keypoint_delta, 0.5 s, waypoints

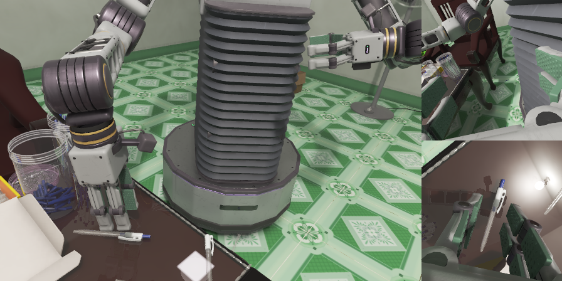R -134 381 386, 14 99 0, -3 0 -100, 37. L 244 160 709, -92 26 30, 32 2 95, 112. Camera 440, 4 51 86, 100 -7 0

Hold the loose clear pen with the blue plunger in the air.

R489515497486501502486502502 L500500500500499500500499500
